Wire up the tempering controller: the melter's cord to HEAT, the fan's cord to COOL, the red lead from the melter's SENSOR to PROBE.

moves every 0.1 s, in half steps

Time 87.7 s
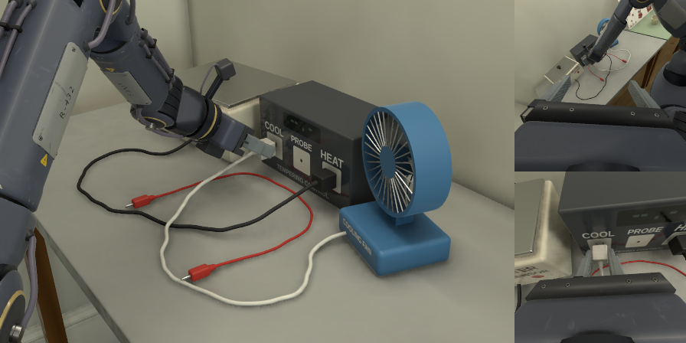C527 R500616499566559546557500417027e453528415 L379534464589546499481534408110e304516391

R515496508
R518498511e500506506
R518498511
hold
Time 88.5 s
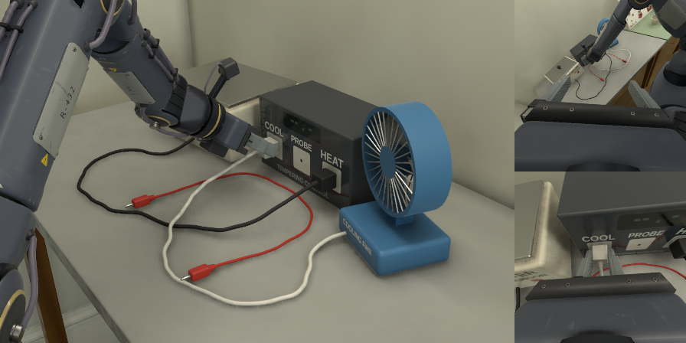C527 R502616500566559546557500418027e453528416 L380534465589547499481534408110e304516391

hold
hold
R499498496
L499498496
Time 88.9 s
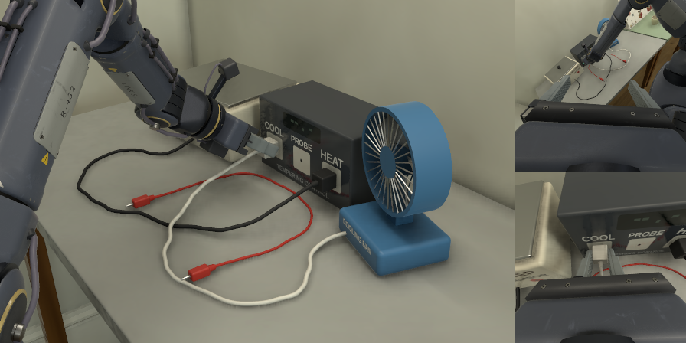C527 R502616500566559546557500418027e453528416 L380534465589546499481534408110e304516391

hold
hold
R499498496500500500519
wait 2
R496496495
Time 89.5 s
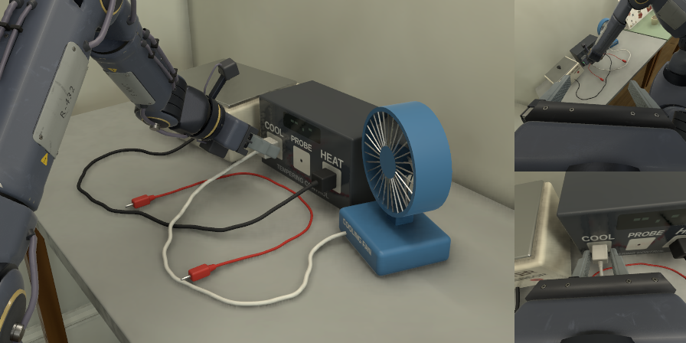C527 R502616499566559546557500418044e453528416 L379534464589546499481534408110e303516391

hold
R499498498
hold
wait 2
R494486494
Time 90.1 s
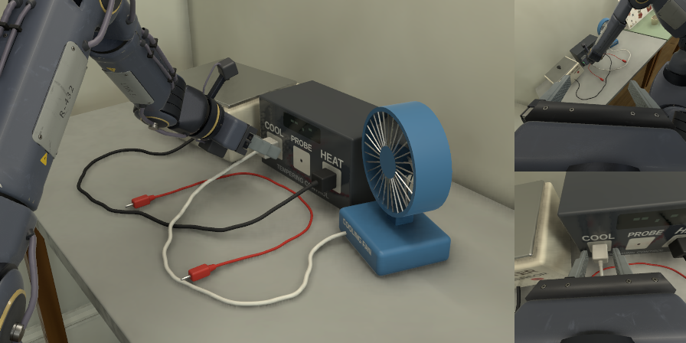C527 R501616499566559546557500418046e453528416 L379534464589546499481534408110e303516391

R485474488500500500497
R476462485500492500500
R472460484499482503500
R470464487499464503500
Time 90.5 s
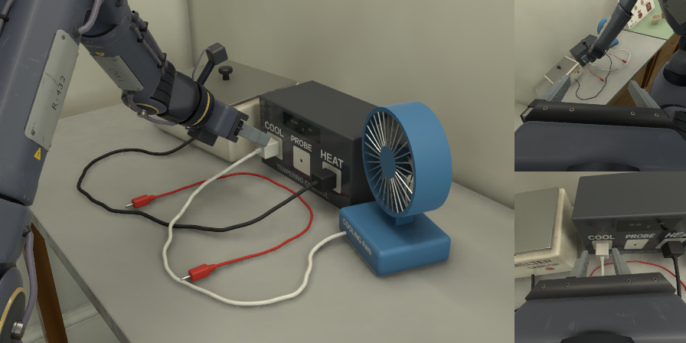C527 R496608497562560551564500423043e452522410 L379534464589546499481534408110e303516391

R470472493497448503500
R472480492497438503500
R470484493497436503497
R468486492497434503500
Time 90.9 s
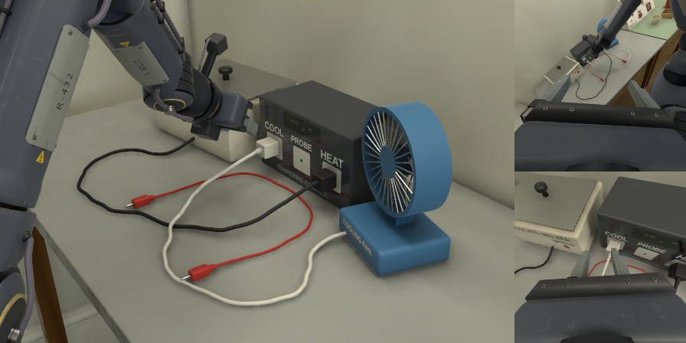C527 R491605496538562569588500452040e460516398 L379534464589546499481534408110e304516391

R466486492494434502500
R467488490496438501500
R467488490496440501500
R471492489496444501500
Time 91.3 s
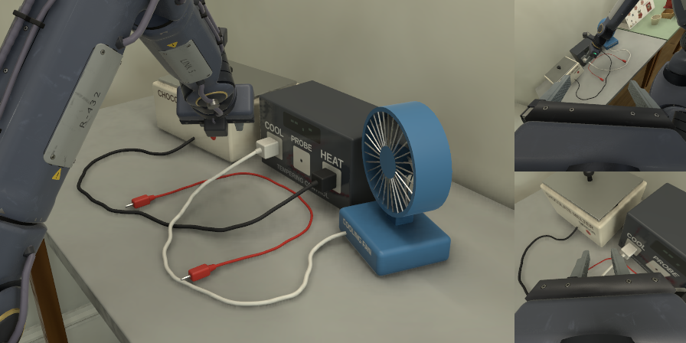C527 R483602494500565576600500501040e471516389 L380534464589546499481534408110e304516391

R467492490496444501497
R469496489496446501500
R468498487497446499496
R468500487497446499500
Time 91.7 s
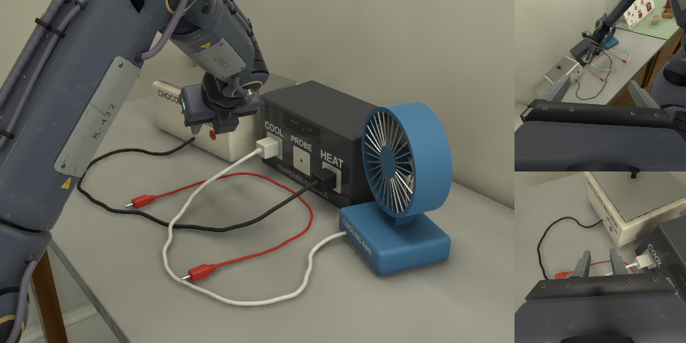C527 R476602492471567569592500539036e477519388 L379534464589547499481534408110e304516391

R468500485497446499500
R470502485497444499500
R469504483497442499497
R469504483497442497500
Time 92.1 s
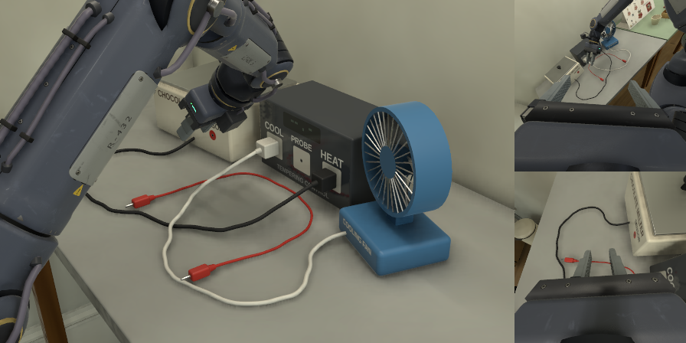C527 R471602490450568553572500569033e480525393 L380534464589547499481534408110e303516391

R469504483497440497500
R468506481497438497500
R471508482497438497500
R470508480499436496500
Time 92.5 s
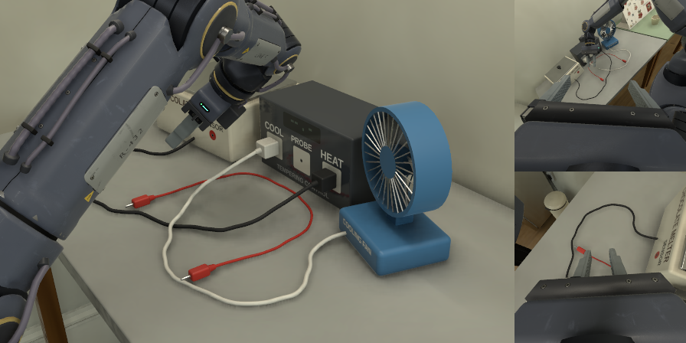C527 R464604486433571521530500595033e481533402 L379534464589547499481534408110e304516391

R472510480499436496500
R474512479499434496500
R476516478501428496500
R478518478501426496500
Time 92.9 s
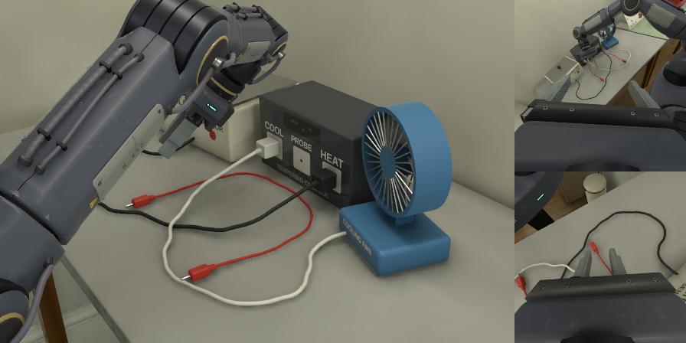C527 R459607482433573488481500598033e478544414 L379534464589547499481534408110e303516391

R478522478501426496500
R477528480501440496500
R477532482501456497500
R481528487501476497500
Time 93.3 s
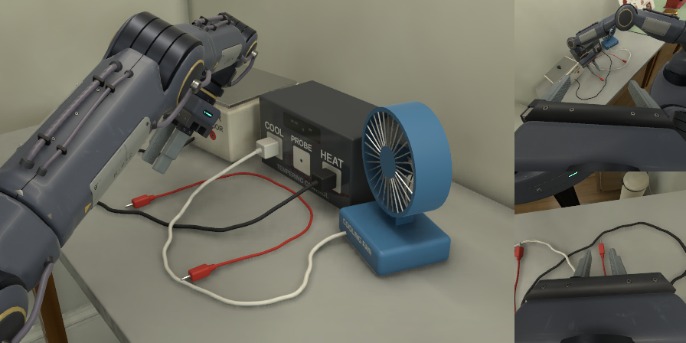C527 R454613478445575464445500584033e470553424 L379534464589547499481534408110e303516391

R487522492
R492510494
hold
R499498498
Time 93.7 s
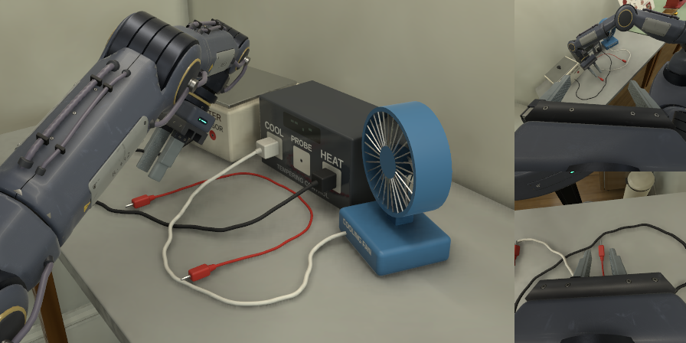C527 R453615478446575463444500583033e469553425 L379534464589546499481534408110e303516391

hold
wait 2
R496506495
R492516494
R486528490
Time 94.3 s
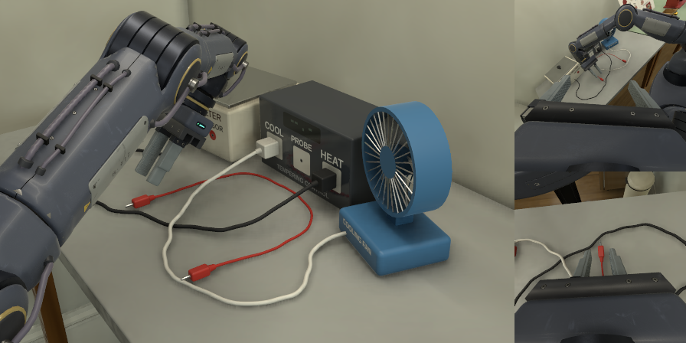C527 R452617478446575463444500583033e470553425 L379534464589546499481534408110e303516391

R484536489
R485536488
R491530490
R494520494
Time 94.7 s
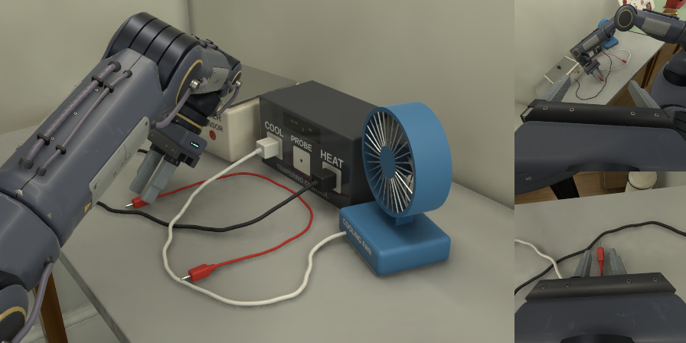C527 R449625476446575463444500583033e470553425 L379534464589546499481534408110e303516391

R496512495
R499504496
hold
hold
R499498498500500500467
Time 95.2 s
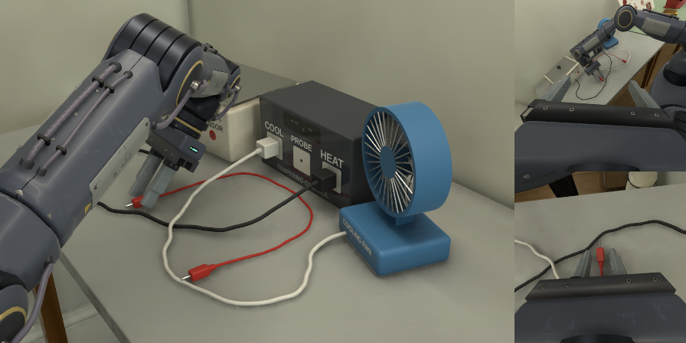C527 R449626475446575463444500583033e470554425 L379534464589546499481534408110e303516391

hold
R499500498
hold
hold
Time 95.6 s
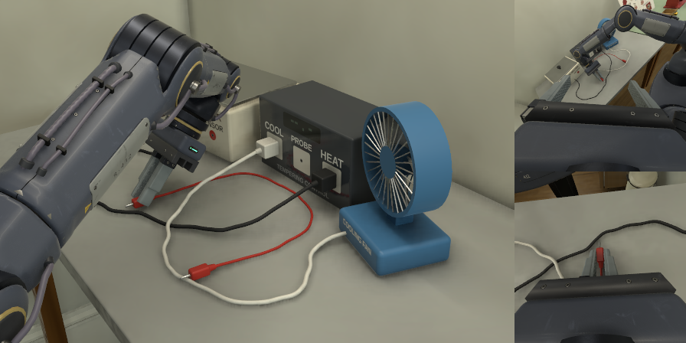C527 R449626476446575463444500583013e470554425 L379534464589546499481534408110e303516391

hold
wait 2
R502484499
R503470501502496499500
R505454503503486497500
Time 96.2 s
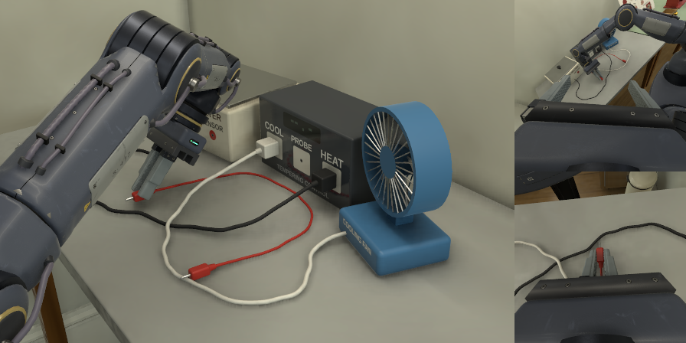C527 R449622476447576462442500582013e470553424 L379534464589547499481534408110e303516391

R507448502506472494500
R509452501511450490500
R513460502516432486500
R514464504518422486500
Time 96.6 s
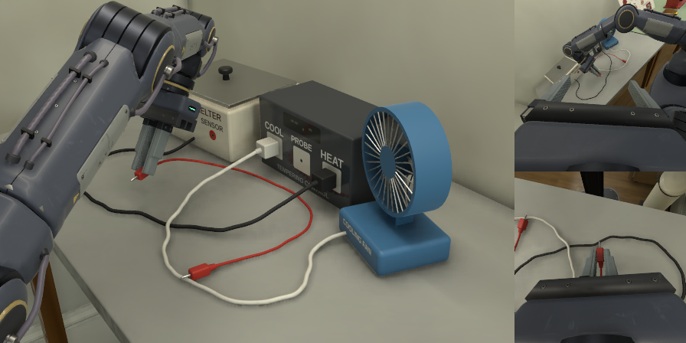C527 R452613477469583454416499554013e462550427 L379534464589546499481534408110e303516391

R515468508520422489500
R516468510521420493500
R515470514520422496500
R514468518518418498500
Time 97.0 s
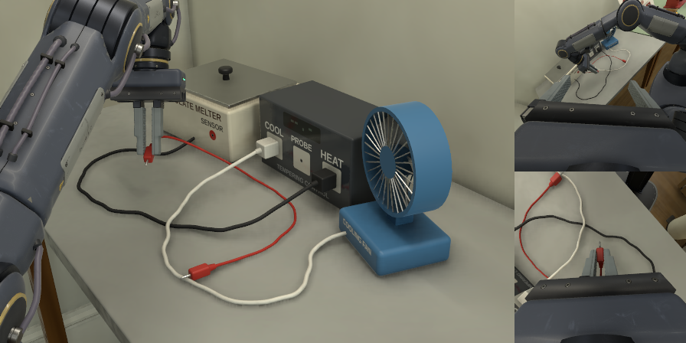C527 R454607479496590456400499507013e454545427 L379534464589546499481534408110e303516391

R516472522515420499500
R517476526511420503500
R514482531507418502500
R516488535503418501500
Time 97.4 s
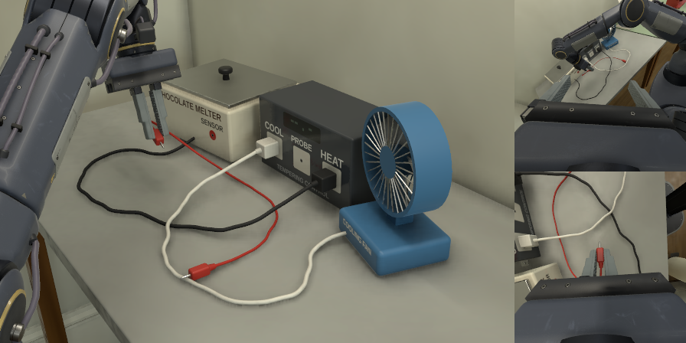C527 R458602486520593470417500444013e450540426 L379534464589546499481534408110e304516391

R514494537500420500500
R517500539497418497500
R516504537497418492500
R516508537496416489500
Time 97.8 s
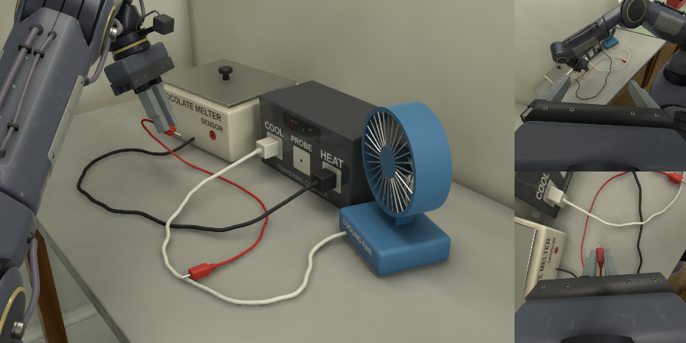C527 R461603495537592485463500407013e447540426 L379534465589546499481534408110e304516391

R516510537498420486500
R518512534499422484500
R518514534502422480500e517474480
R514514531504426480500e522472476
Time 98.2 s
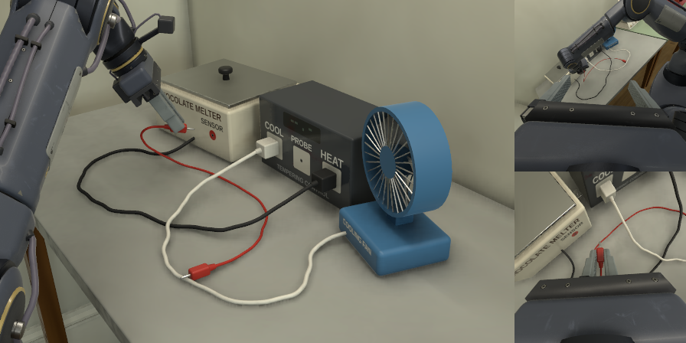C527 R465606502551586509519500402013e448535423 L379534464589546499481534408110e304516391

R511516528506430481500
R511518526509436482500
R513522525510440484500
R514530523508454487500
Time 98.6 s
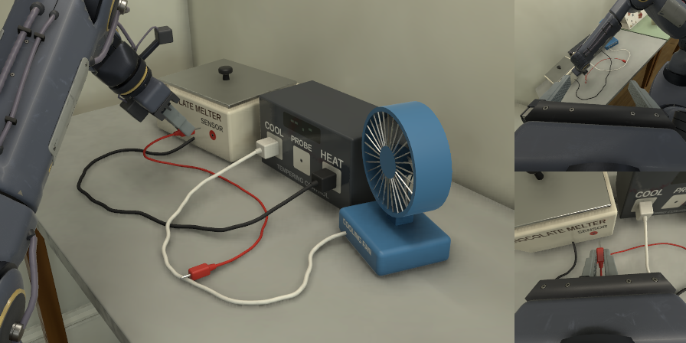C527 R467610508551578537560499420013e453530418 L379534464589546499481534408110e303516391

R515536520508468491500
R513532515505484496500
R511522507
R505510503
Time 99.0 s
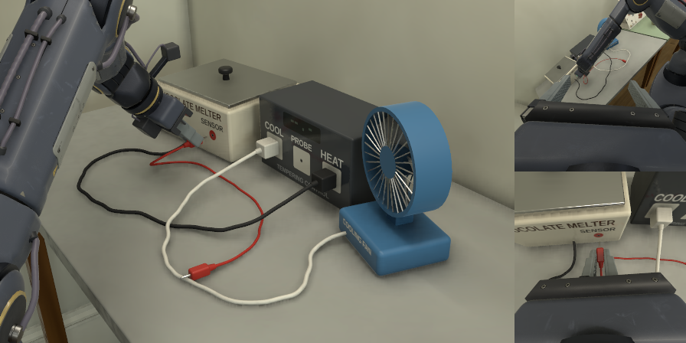C527 R470617511549575544568499426013e455532419 L379534465589546499481534408110e303516391

hold
hold
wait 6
R503498501
R506498504
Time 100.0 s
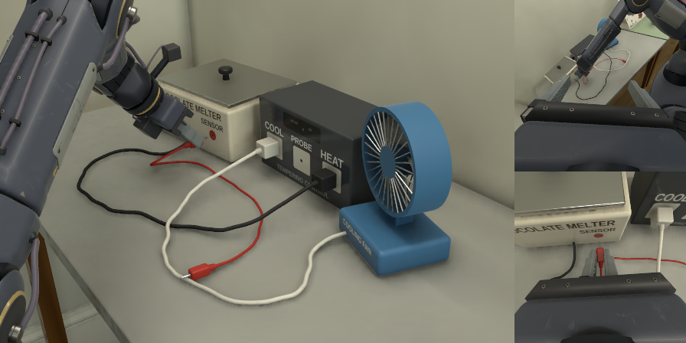C527 R470617512549575544568500426013e455533420 L379534464589546499481534408110e303516391

R508498506
R508498506
R508498506
R508500504
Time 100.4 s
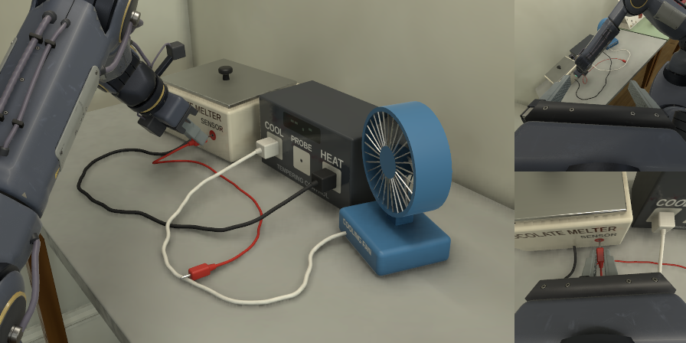C527 R472617514549575544567500426013e455534420 L379534464589546499481534408110e304516391

R508500504
R508498506
R510496505
R511498507
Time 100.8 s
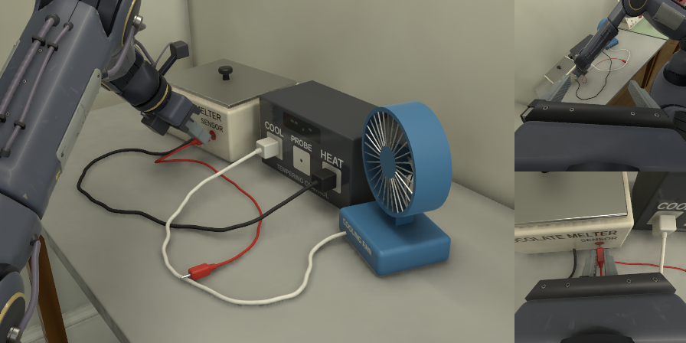C527 R473617515549576544567500426013e456535421 L379534464589546499481534408110e303516391

R513498506
R513498506
R513498508
R516498510
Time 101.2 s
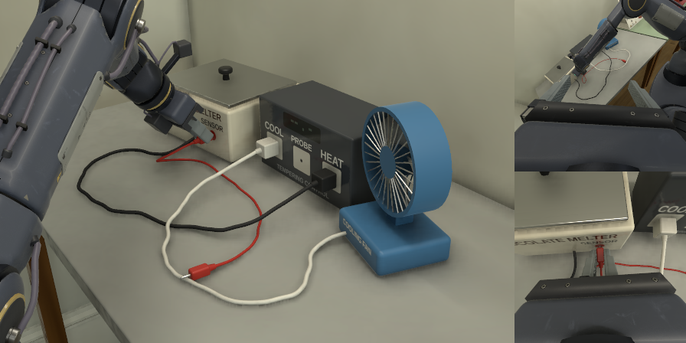C527 R474617515548576543567499426013e457536421 L379534464589546499481534408110e303516391

hold
hold
R508498504
hold
hold
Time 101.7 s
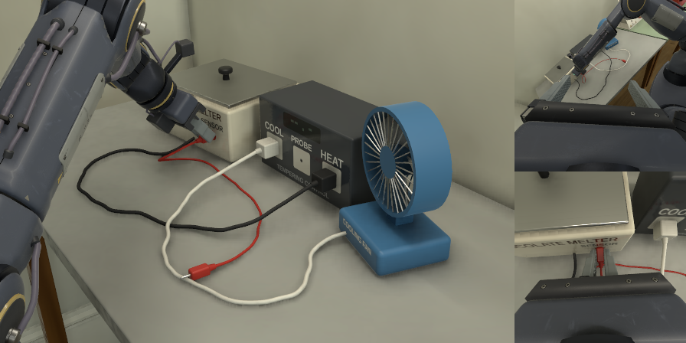C527 R474617516548576544567499426013e457537422 L379534464589546499481534408110e303516391

R504498499
R498498494
hold
hold
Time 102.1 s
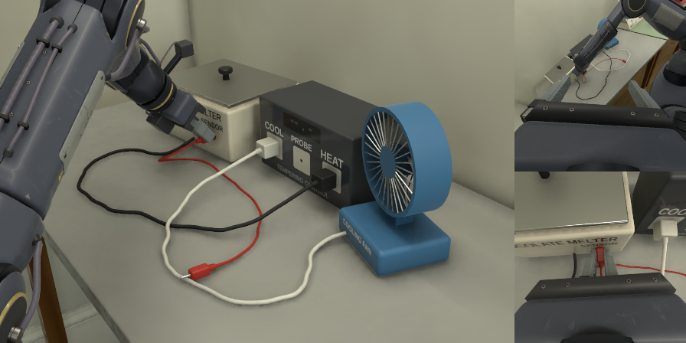C527 R474617516549575544568500426013e457536421 L379534465589546499481534408110e304516391

hold
R498498494500500500519
R499498496
hold
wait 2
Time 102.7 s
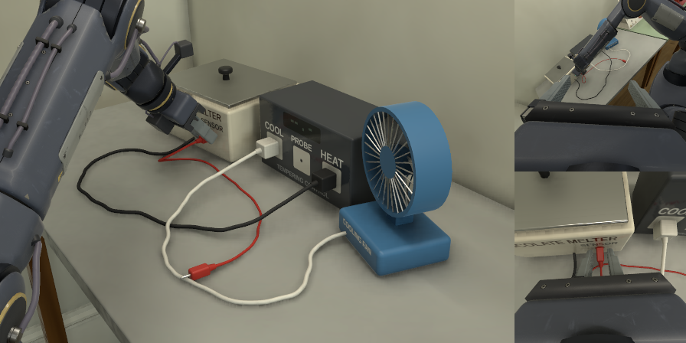C527 R474617516549575544568500426025e456536421 L379534464589546499481534408110e303516391

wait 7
R501498497
hold
hold
R495486491
R488472483500502500500
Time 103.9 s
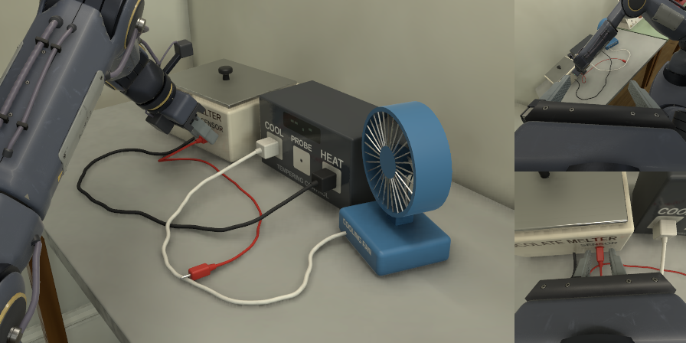C527 R474616516549575544568500426032e456535421 L379534465589546499481534408110e303516391

R479452469500508500500
R476438453500518500500
R484440434500538500500
R497454421500558500500
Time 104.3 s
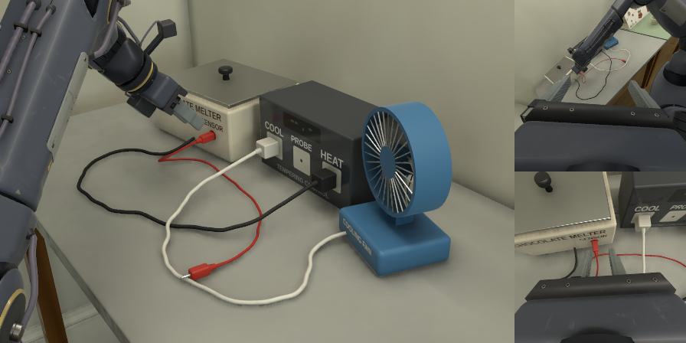C527 R470605507554575537557500418032e453527416 L379534464589546499481534408110e303516391

R509472411500572500500
R516484408500580500500
R521494409498582501500e489510512
R521500411498584501500
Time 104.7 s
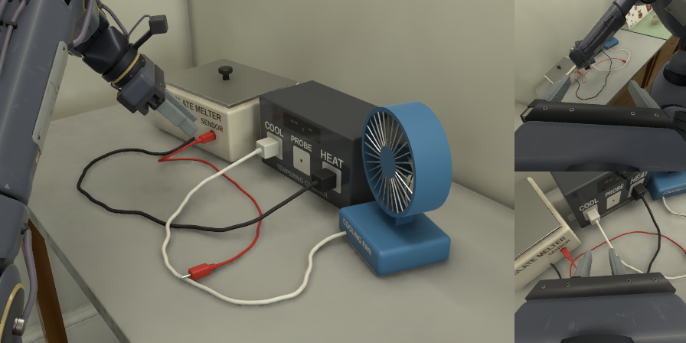C527 R472601489565575505507500400032e447525415 L379534464589546499481534408110e304516391

R521504411500584500500
R519502416500582500500
R517502417500584500500
R514504422500584500500
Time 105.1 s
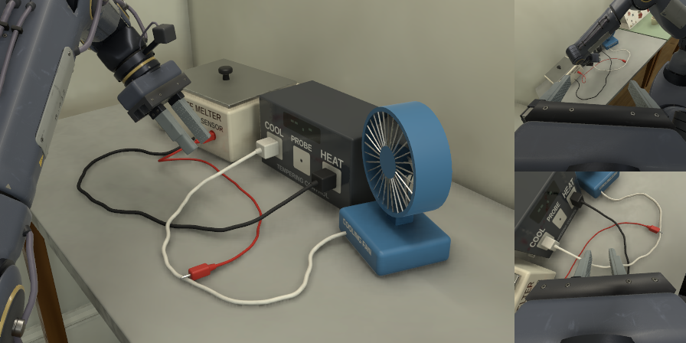C527 R476602472557576468451500413032e449529418 L379534465589546499481534408110e304516391

R511504425500582500500
R508502430499580503500
R505502433499582503500
R505502437500582500500
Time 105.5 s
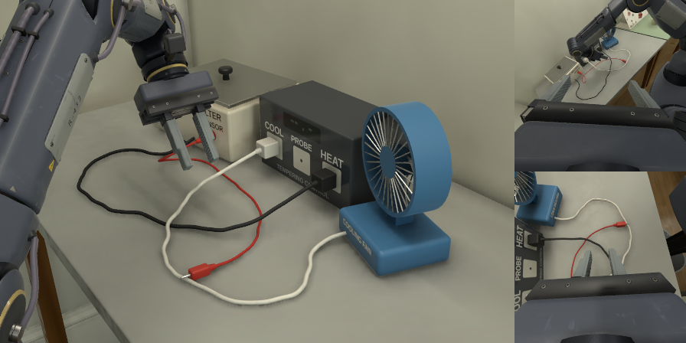C527 R477603458529576442411500455032e455531418 L379534464589546499481534408110e303516391

R505502439500582500500
R504502442500580500500
R503504444500582500500
R503506451500580500500
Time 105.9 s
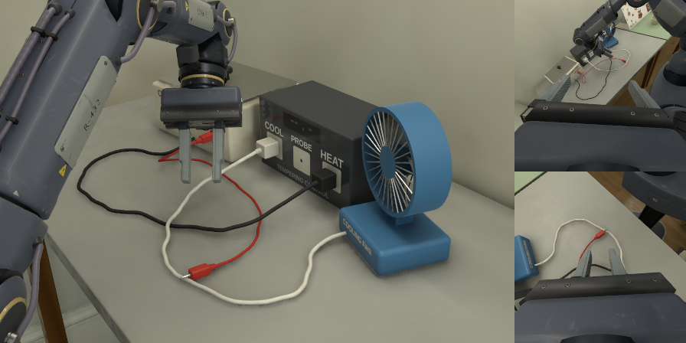C527 R478603446493576436401500512032e464530413 L379534464589546499481534408110e303516391

R503508453500582500500
R504512454500582500500
R504518454502578499500
R506526456502568499500
